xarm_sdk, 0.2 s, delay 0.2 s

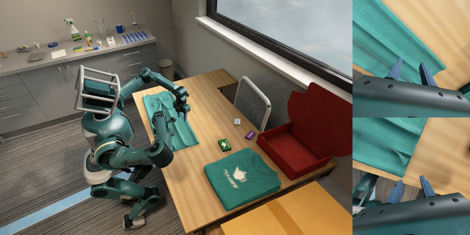R 332 -123 904, 6 -2 -100, 61 -79 5, 44. L 495 61 899, 0 0 -100, 49 -87 0, 45. Base. Camera 222 -914 1820, 17 72 -67, 95 -30 -8
right.set_servo_cartesian([332.2, -122.6, 903.6, 177.1, -2.2, 38.0])
right.set_gripper_position(342)
left.set_servo_cartesian([494.6, 61.4, 899.2, -179.8, -0.1, 29.6])
left.set_gripper_position(345)
base.move(0.0, 0.0, 0.0)

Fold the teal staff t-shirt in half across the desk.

right.set_servo_cartesian([320.2, -103.2, 890.3, 179.0, -1.6, 24.6])
right.set_gripper_position(319)
left.set_servo_cartesian([512.2, 6.3, 886.8, -180.3, -0.1, 18.2])
left.set_gripper_position(321)
